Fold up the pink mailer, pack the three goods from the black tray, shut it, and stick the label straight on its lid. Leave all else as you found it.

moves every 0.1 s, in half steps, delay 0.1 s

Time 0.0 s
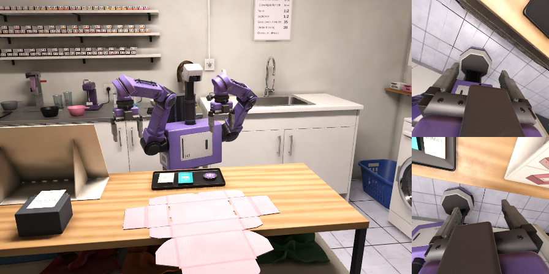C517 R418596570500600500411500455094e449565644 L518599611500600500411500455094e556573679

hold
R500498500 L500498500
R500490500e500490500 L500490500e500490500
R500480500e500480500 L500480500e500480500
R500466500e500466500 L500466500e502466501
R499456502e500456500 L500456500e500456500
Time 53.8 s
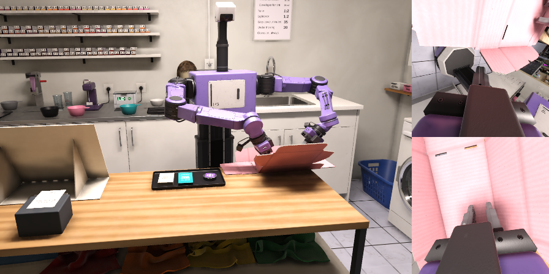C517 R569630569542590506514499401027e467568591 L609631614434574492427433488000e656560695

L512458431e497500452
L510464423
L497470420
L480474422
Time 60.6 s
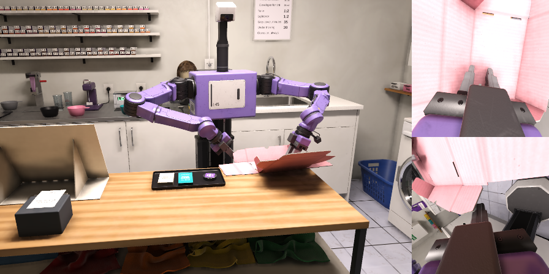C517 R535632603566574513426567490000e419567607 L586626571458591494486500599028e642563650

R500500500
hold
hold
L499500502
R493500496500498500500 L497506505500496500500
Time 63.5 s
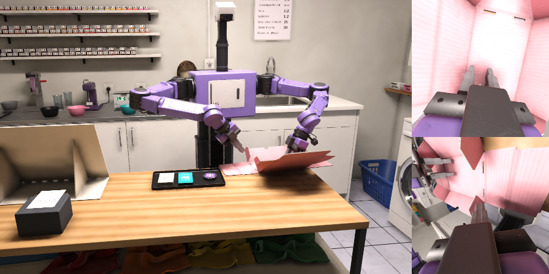C517 R539615582559579516429560464000e428560600 L585630573459591491480501598028e643563652

R510472450444404526540e575476465
R511474449448400526540e587476465
R511474449453396526540e592474468
R514472448460394526540e597476472
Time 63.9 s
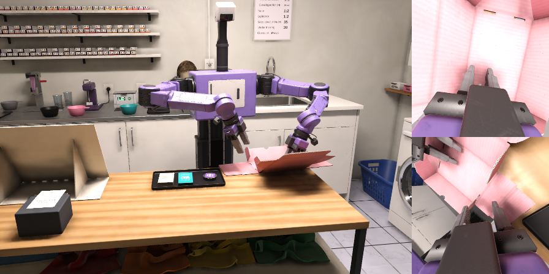C517 R540609574538591515456533417067e439556595 L585630573459591491480501598028e643563652

R517474450467392525514e600476479
R530484460475406523500e601484484
R550500478484432516500e598494489
R553510491491462511500e579502495
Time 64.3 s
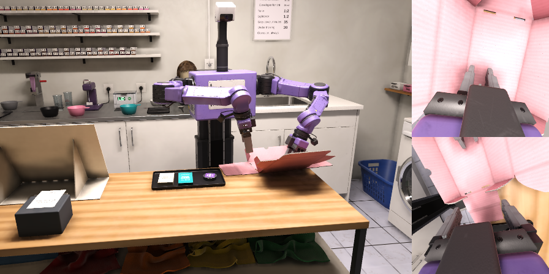C517 R543606567517598514508513401094e455552591 L585630573459591491480501598028e643564652

R539512500e548508497
Re522506499
hold
hold
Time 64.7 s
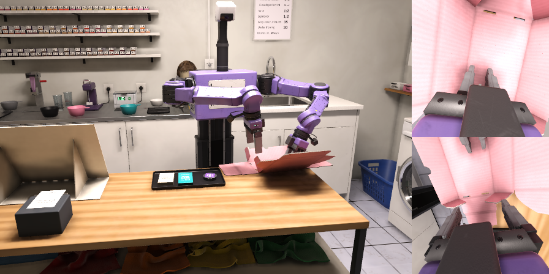C517 R549607567512598513519511402094e465553590 L585630573458591491480501598028e643563652

hold
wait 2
R500502496
R501504494
hold
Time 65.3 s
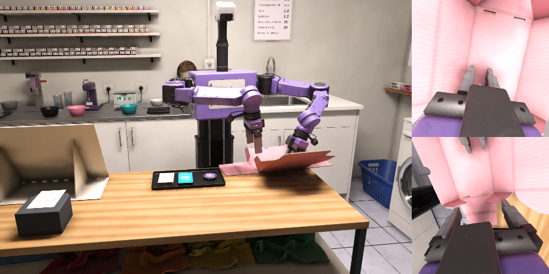C517 R549607567512598513518511402094e465553590 L585630573459591491480501598028e643563652

hold
hold
hold
R503516495500498500500
R506530494500496500500
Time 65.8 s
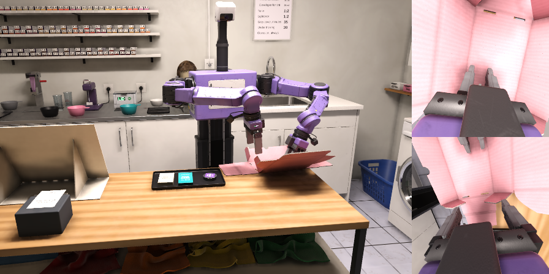C517 R549607566512598513518511402094e465553590 L585630573459591491480501598028e643563652

R505538496
R504532498 L499516502
R500520504 L499504502
R498508512 L499486506
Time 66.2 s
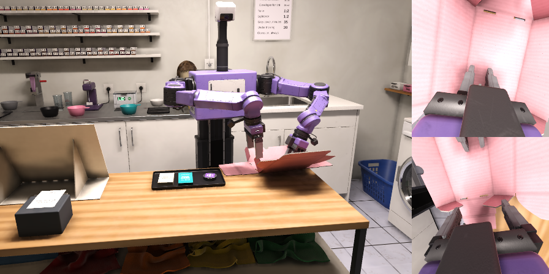C517 R550612566512598513520511403094e466555590 L585630573459591491480500598028e643563652

R496504519 L502444524e518478524
R495504525502498501500 L510400547501496503500e534464549
R496504528504498500500 L534382566505476507500e550458582
R497504530506498501500e496504500 L561394574513452514500e554462607
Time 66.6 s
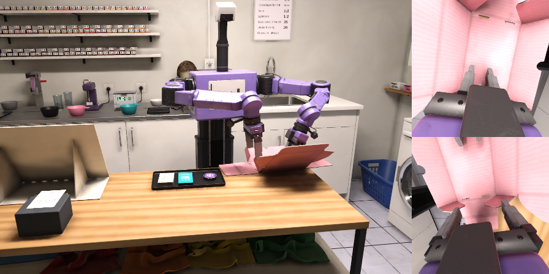C517 R549612569512598513520510403094e464555590 L586620577458590491479500598028e645561655

R497506529508498502500 L590428572523426525500e550476626
R497506526510496503500 L610458565530408531472e544492636
R497506526512496502500 L622480561537398540500
R497508526512496502500 L625492555540396543500
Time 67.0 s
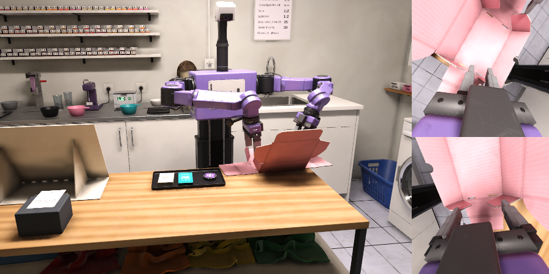C517 R549612573511598516521513403093e463555590 L600609589452586483443484580013e654556674

R495510525 L624512548544398548500
R495512520504498500500 L623538538545402551500
R497516514494498499500 L620568525548406553500
R499518506486498497500 L617592514547410555500
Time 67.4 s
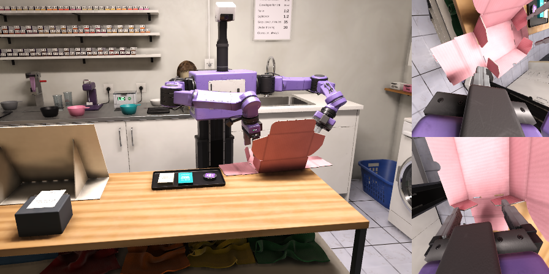C517 R548613577510598519523516404093e463555590 L620611597443577471419450530000e657557694

R499518502485498498500 L612608506549416556500
R500516496489500499500 L602616503546424552500
R501514494 L573618498535444539500
R503516490502502501487 L537612496521466524500
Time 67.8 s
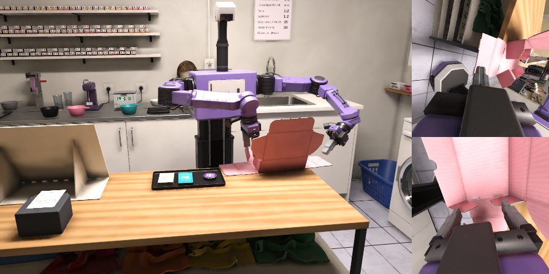C517 R548614577512599511523508403093e460555590 L638628598436566462437426477000e656560696

R503518490 L510582494
R504520489504502500475
R503522490
R503520490500502500487
